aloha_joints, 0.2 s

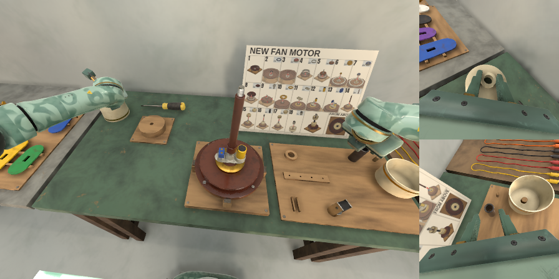R joints 113 58 -123 113 -164 106 89, 517 -417 104, 34 -58 -74, -87 -50 -1, 42. L joints 79 46 -85 72 46 -79 -68, 686 464 68, 58 56 -59, 70 -72 0, 31. Torso joints 288. Base. Head 6 50. Camera 163 8 494, 64 6 -77, 10 -100 0
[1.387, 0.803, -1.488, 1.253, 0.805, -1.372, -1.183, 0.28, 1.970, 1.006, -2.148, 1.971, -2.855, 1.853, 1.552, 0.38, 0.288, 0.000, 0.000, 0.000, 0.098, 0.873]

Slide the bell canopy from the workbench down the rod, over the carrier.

[1.417, 0.833, -1.468, 1.319, 0.845, -1.421, -1.205, 0.19, 1.970, 1.008, -2.148, 1.973, -2.857, 1.854, 1.552, 0.38, 0.288, 0.000, 0.000, 0.000, 0.100, 0.874]
